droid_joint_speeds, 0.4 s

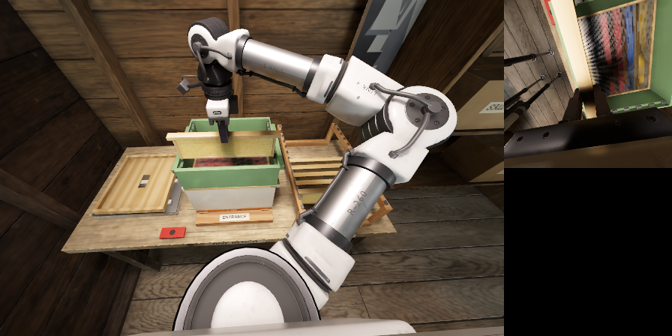R joints 55 113 -70 111 -61 98 -27, 644 54 424, 0 0 -100, 100 -1 0, 21. Torso joints 684. Base. Camera 248 -4 733, 65 -4 -76, -5 -100 0

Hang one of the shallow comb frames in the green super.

[0.01, -0.08, -0.10, 0.11, -0.10, -0.10, 0.04, 1.00, 0.000, 0.000, 0.000, 0.000]
